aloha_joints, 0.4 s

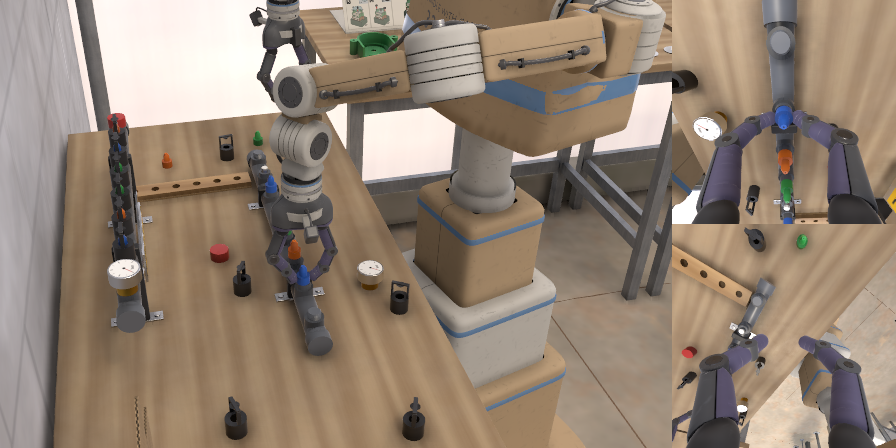R joints 121 42 -115 135 -72 13 -15, 289 -270 181, 0 0 -100, -96 -27 0, 35, tips 0 -27 146, 0 25 146. L joints 95 3 -117 67 -67 14 -38, 453 131 69, 1 1 -100, 97 -24 0, 16, tips 0 17 146, 0 -16 146. Torso joints 570. Base. Camera 887 1036 840, -40 -73 -56, -88 47 1
[1.661, 0.055, -2.045, 1.175, -1.162, 0.241, -0.658, 0.13, 0.000, 0.017, 0.146, 0.000, -0.016, 0.146, 2.110, 0.737, -2.004, 2.362, -1.254, 0.227, -0.263, 0.28, 0.000, -0.027, 0.146, 0.000, 0.025, 0.146, 0.570, 0.000, 0.000, 0.000]

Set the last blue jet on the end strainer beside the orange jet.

[1.660, 0.056, -2.045, 1.176, -1.161, 0.239, -0.657, 0.01, 0.000, 0.013, 0.145, 0.000, -0.012, 0.144, 2.106, 0.736, -2.004, 2.351, -1.254, 0.227, -0.243, 0.39, 0.000, -0.038, 0.146, 0.000, 0.037, 0.146, 0.570, 0.000, 0.000, 0.000]
